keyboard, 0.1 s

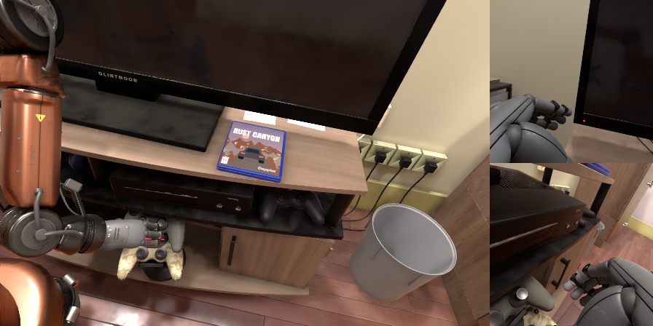R -158 541 333, 5 88 47, 100 -7 2, 43, tips 13 12 104, 18 67 105, 3 67 105, -10 68 102. L -844 250 439, 74 44 51, 44 26 -86, 81, tips 13 10 103, 18 -89 104, 3 -89 105, -11 -90 102. Camera 934, 8 68 73, 99 -12 0

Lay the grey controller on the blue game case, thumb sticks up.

R> a1 f5 s1
